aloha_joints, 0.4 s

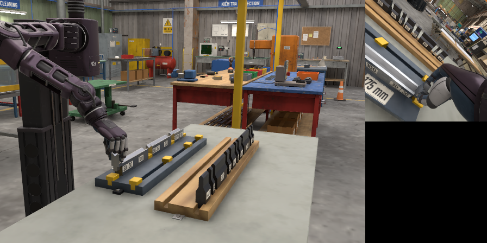R joints 87 102 -123 110 39 -28 58, 343 -467 84, 1 2 -100, 96 -29 1, 12, tips 12 21 104, 12 55 106, 5 38 52, -9 36 47, -18 35 43. Torso joints 773. Base. Camera 626 -1378 404, -10 97 -22, 99 11 2
[1.525, 1.779, -2.144, 1.924, 0.688, -0.486, 1.019, 0.15, 0.012, 0.021, 0.104, 0.012, 0.055, 0.106, 0.005, 0.038, 0.052, -0.009, 0.036, 0.047, -0.018, 0.035, 0.043, 0.773, 0.000, 0.000, 0.000]

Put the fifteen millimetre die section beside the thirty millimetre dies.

[1.543, 1.776, -2.171, 1.930, 0.638, -0.487, 1.074, 0.00, 0.014, 0.036, 0.099, 0.015, 0.039, 0.101, 0.005, 0.038, 0.052, -0.009, 0.035, 0.047, -0.018, 0.035, 0.043, 0.773, 0.000, 0.000, 0.001]
